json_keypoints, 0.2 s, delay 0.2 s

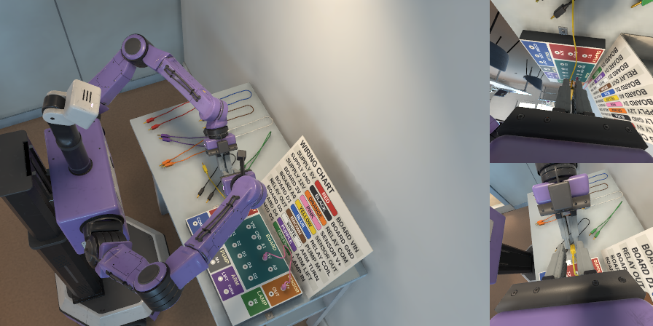R 473 -127 219, 0 71 -71, 100 0 1, 22. L 473 -88 166, 0 -71 -71, 100 0 0, 10. Base. Camera 206 -811 1454, 22 49 -84, 95 -32 6
{"right": {"points": [472.8, -212.0, 303.5, 451.9, -127.1, 218.6, 494.4, -127.0, 218.9]}, "left": {"points": [472.8, -3.2, 250.5, 488.3, -88.1, 165.7, 457.9, -88.1, 165.6]}, "base": [0.0, 0.0, 0.000]}

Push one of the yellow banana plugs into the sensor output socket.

{"right": {"points": [470.9, -205.3, 270.2, 450.0, -120.4, 185.3, 492.4, -120.3, 185.6]}, "left": {"points": [472.9, -3.3, 250.8, 483.1, -88.2, 165.9, 463.1, -88.2, 165.9]}}
